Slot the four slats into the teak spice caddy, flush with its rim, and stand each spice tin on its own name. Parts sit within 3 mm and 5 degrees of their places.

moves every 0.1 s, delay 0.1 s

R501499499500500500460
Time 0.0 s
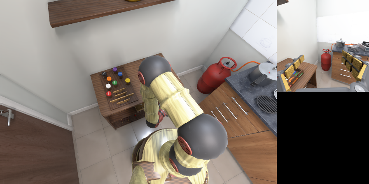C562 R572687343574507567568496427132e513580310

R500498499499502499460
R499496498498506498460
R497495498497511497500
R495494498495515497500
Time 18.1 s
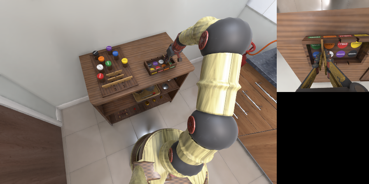C562 R557680419488594531407501463005e554552313

R501502499
hold
hold
R500501499500500500514
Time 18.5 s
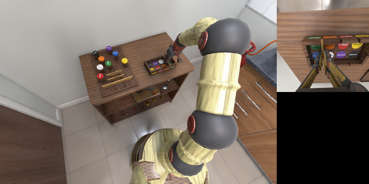C562 R557681419488594532407501463005e554553313

hold
hold
hold
hold
hold
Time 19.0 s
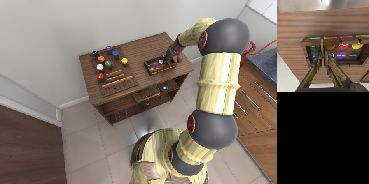C562 R557682419488594531407501463020e554553313

hold
hold
hold
R500488499
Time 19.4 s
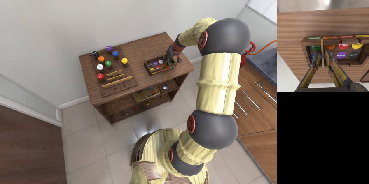C562 R557681419488594531407501463020e554553313

R500476499
R496463498
R491459494
R479464491500497500500
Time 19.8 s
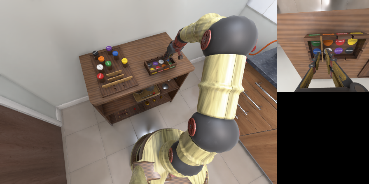C562 R554667417488594532407501463020e553547307

R469476487500494500500
R464488486499489500500
R464494486499484500500
R465497486500481500500
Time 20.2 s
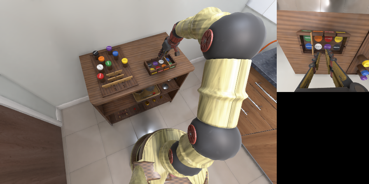C562 R539662412483594529416501446020e548544302

R465496485500480501500
R466496485500480501500
R466497485500480501500
R465497485500480501500
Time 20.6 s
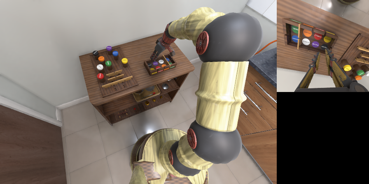C562 R525662407476594523434501425020e545543300

R466497485499481501500
R466497485499481501500
R466497485500481501500
R466496485500480501500
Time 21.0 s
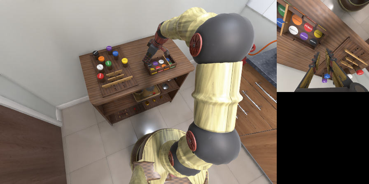C562 R510661401470594515458501409020e541543300

R466496485500480501500
R466496485500481501500
R466497485499481501500
R466497485499481501500
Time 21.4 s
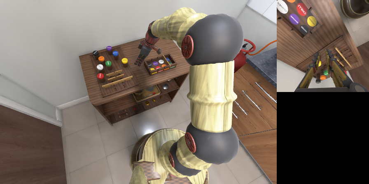C562 R495660395467594505485500401020e536543300

R466497486500481501500
R466497485500481501500
R466496484500480501500
R466496485500480501500
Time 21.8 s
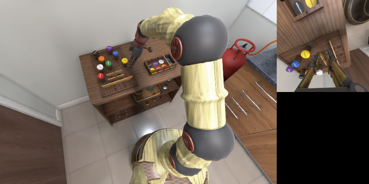C562 R480659389466594496514500401020e531545302

R467497485500481501500
R468497486500482501500
R470497486500484501500
R470500487500491501500
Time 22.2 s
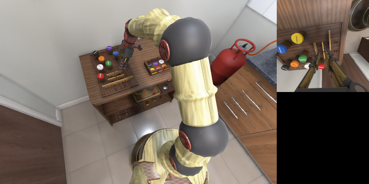C562 R468659384468594488536500407020e524547304

R472505488
R480511490500500500500
R489514494
R496509498
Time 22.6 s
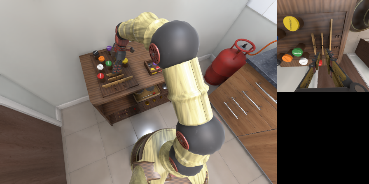C562 R459664380469594487538500407020e520549305

R500502499500500501500
hold
hold
hold
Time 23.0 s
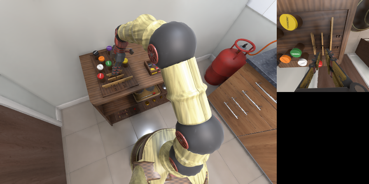C562 R459665380468594487538500407020e520550305

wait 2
R502506500
R503514500
R503522500
R502524499
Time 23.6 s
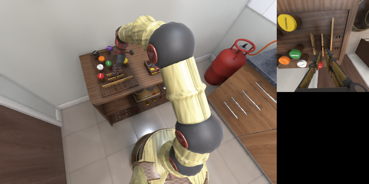C562 R459670381468594487538500408020e519552307

R501523498
R501519499
R501515499
R501512499
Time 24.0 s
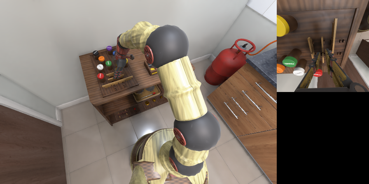C562 R459679381468594487538500408020e518555310

R501506499
hold
hold
hold
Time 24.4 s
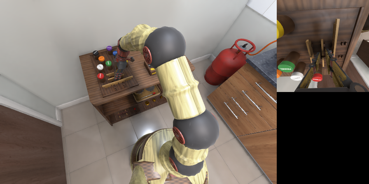C562 R459682381468594487538500408020e517556311

hold
R501498499500500500480
hold
hold
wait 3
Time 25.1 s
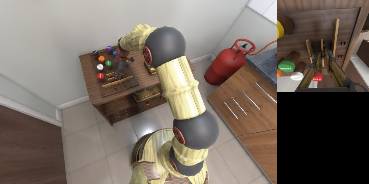C562 R459682381468594487538500407008e517556311

hold
hold
hold
hold
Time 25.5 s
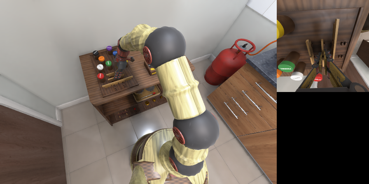C562 R459682381468594487538500407005e517556311

hold
hold
hold
hold
R501489500
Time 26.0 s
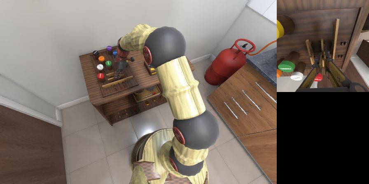C562 R459682381468594487538500407005e517556311

R502478500
R506466501
R513462504500501500500
R523468508499504500500
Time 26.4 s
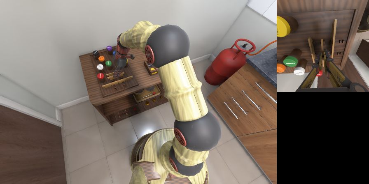C562 R462670382468594488537500407005e521551307

R530480511499507500500
R532491512500512500500
R530496511500516500500
R529497510500518500500
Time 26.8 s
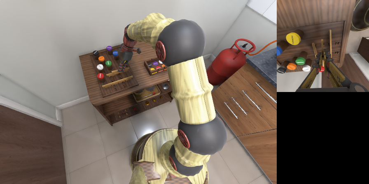C562 R474665386466594492522500402005e527548305

R529497510501518500500
R529497510501519499500
R529497510500519499500
R530498511500519500500
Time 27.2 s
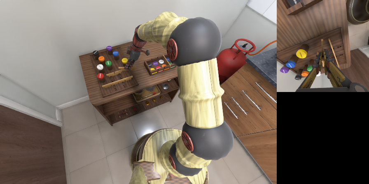C562 R484665391465594501498500400005e532546302

R530498511500518500500
R530498511501518500500
R529497510501519499500
R529497509500519499500
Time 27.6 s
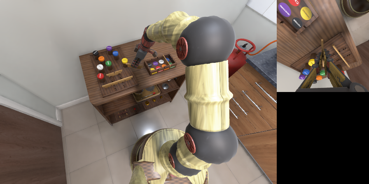C562 R498665396467594511468500405005e537544300

R529496511500518499500
R529498511500518500500
R529498510500519500500
R530498510501519500500
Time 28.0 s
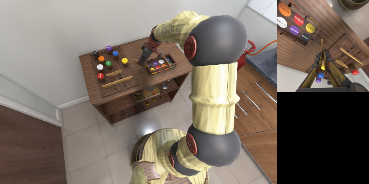C562 R508664400470594518447500415005e540543299

R530497511501519499500
R529497510500519500500
R529497511500519500500
R530498510500518500500
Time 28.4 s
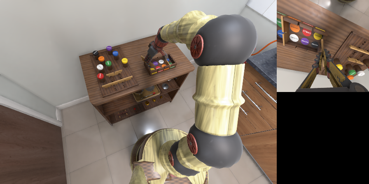C562 R521664405476594526425500433005e543542298

R530498510500518499500
R529497510500518499500
R527497509501517499500
R524498508501512500500
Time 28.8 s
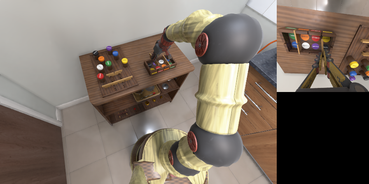C562 R534663410485594532409500458005e545542299

R522501507500507500500
R521504508
R520508507
R515512504
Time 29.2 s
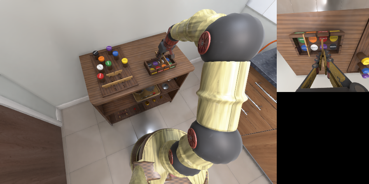C562 R542665413487594532407500463005e548544302

R509514501
R504508500
hold
hold
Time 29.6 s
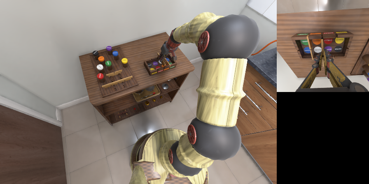C562 R545670414487594533407500463005e549546304

hold
hold
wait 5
R500500499
R500502499
